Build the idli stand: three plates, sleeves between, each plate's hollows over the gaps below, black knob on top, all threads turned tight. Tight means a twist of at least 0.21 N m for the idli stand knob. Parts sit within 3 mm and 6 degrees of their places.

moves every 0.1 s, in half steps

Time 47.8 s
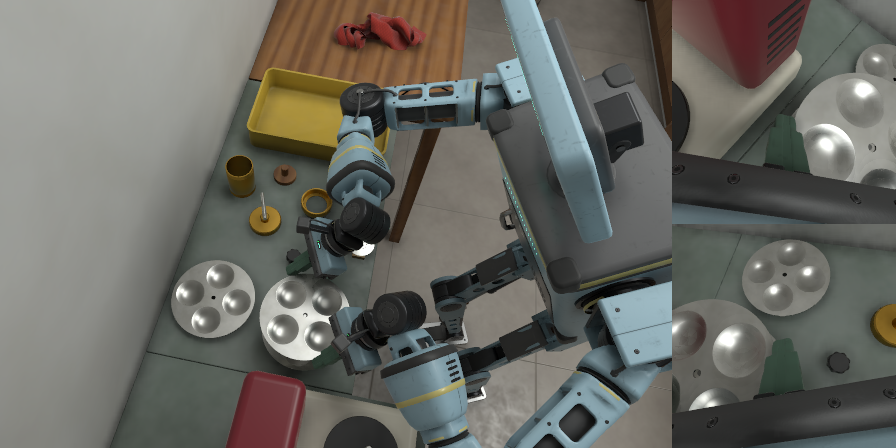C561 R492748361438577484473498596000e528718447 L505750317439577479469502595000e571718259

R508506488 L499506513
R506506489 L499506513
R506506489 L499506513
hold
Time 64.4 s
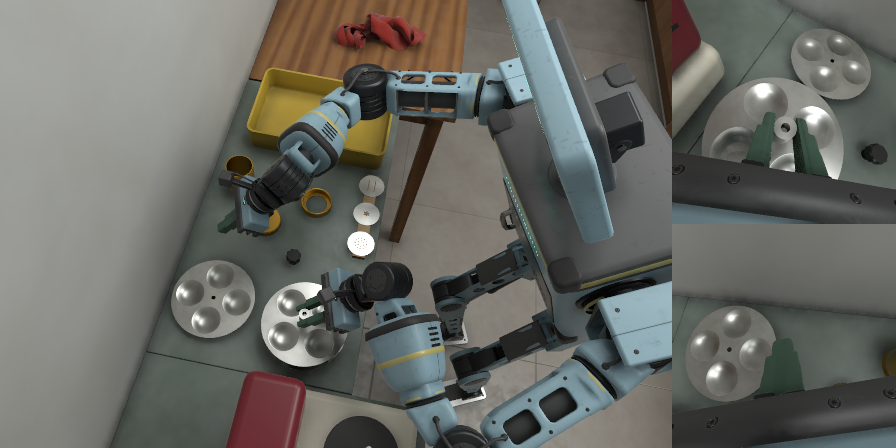C561 R455748384437577488481500598000e528714457 L496752340430572493490500600021e562722272

L498504505
hold
L500506506
L502504506
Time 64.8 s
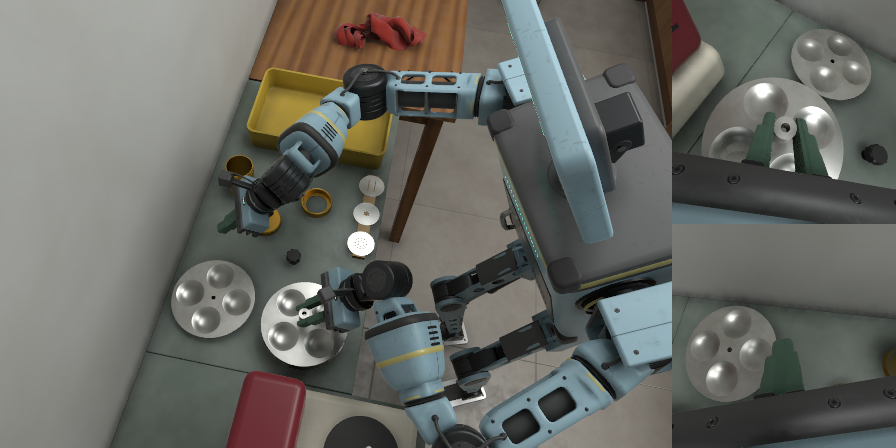C561 R455748383437577488481500598000e528714457 L496752341430571492490501599021e562722273

L505504507
L507506506
L509506505
L508504503
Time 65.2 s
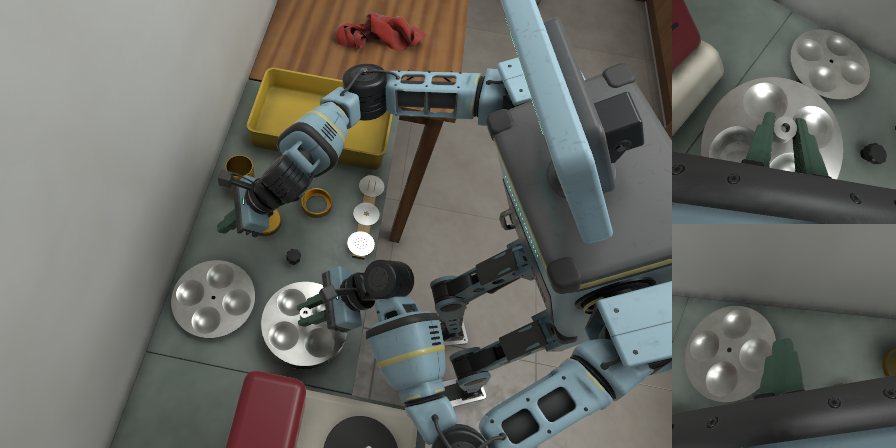C561 R454748384437577488481500598000e528714457 L497752341430571493490500600021e562722273

L507504501
L506506498
L504504494
L501506493
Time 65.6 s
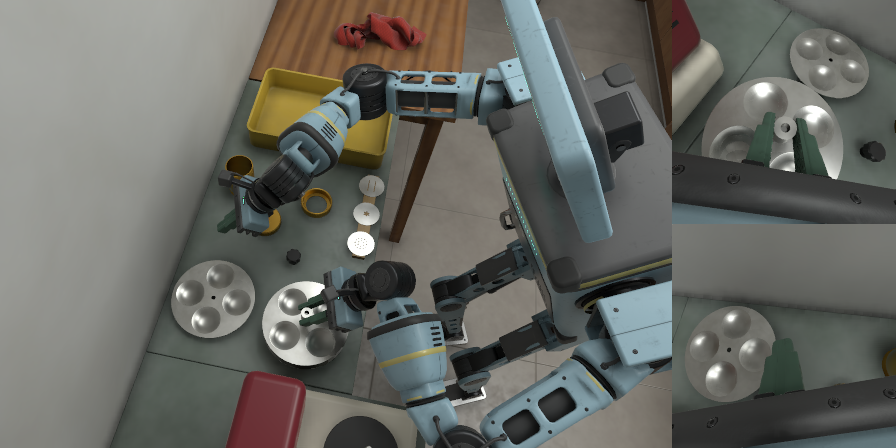C561 R454748384437577488481500598000e528714457 L498752341430571494491500600021e563722272

L501506491
L499506492
L494506492
L492506492
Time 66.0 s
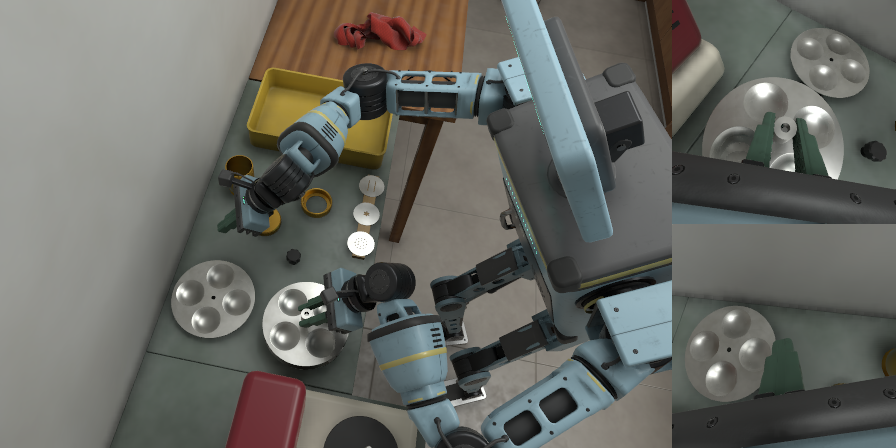C561 R455748384437577488481500598000e528714457 L497752341430571494491500600021e563722272

hold
L492504497
hold
L496506500
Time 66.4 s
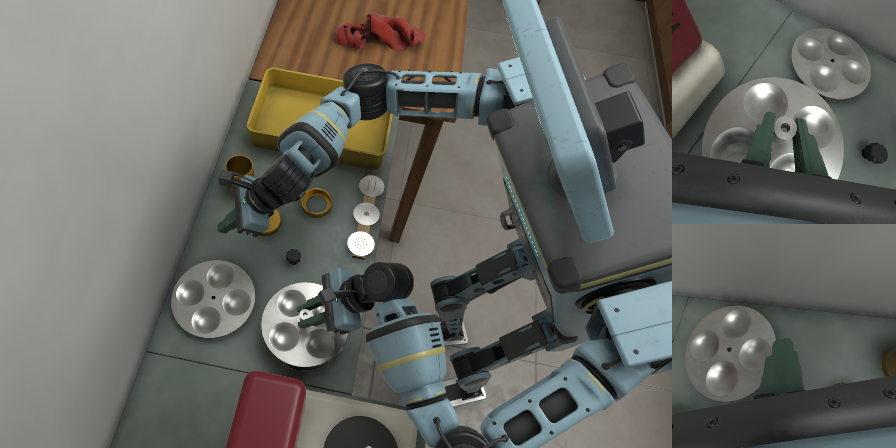C561 R455748384437577488481500598000e528714457 L497752340430572494491500600021e563722272

hold
L498504501
L497504503500504500500
hold
L499504503500498500500
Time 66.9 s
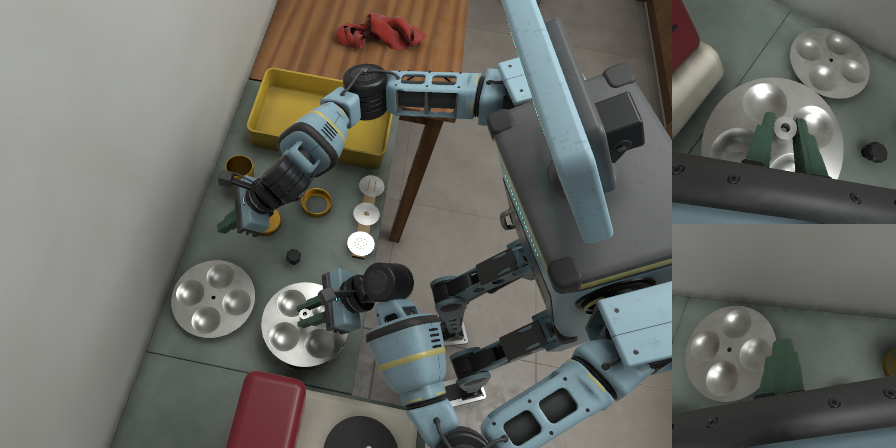C561 R455748383437577488481500598000e528714457 L497752340430571494492500600021e563722272

L501506502500492500500
hold
L502504504501502497500
L502504504501508497500
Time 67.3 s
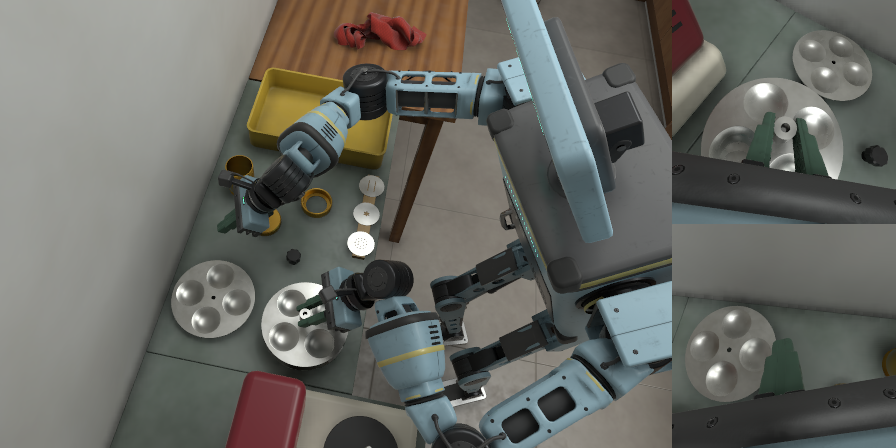C561 R455748384437577488481500598000e528714457 L497752341430571492489500599021e562722273

L501504502
L503506501500500500500
L503504501500494500500
hold
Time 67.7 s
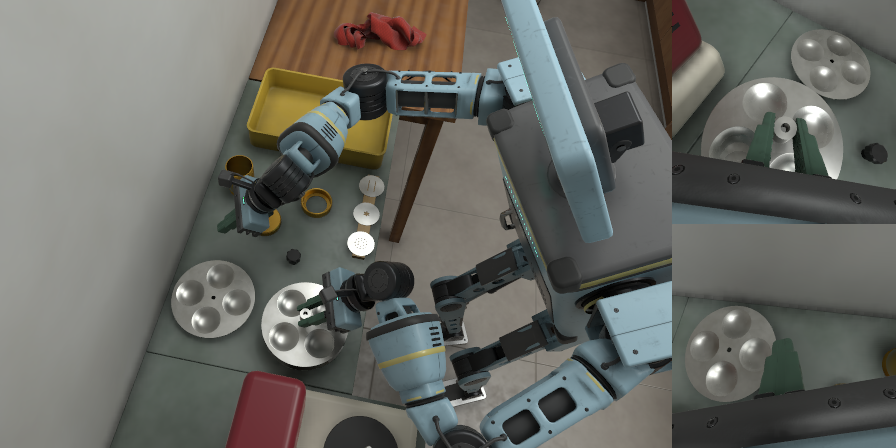C561 R454748384437577488481500598000e528714457 L497752341430571492489500599021e562723273

L501506502501500497500
L499506503501506497500
L499504503499508498500
L499504503500502500500
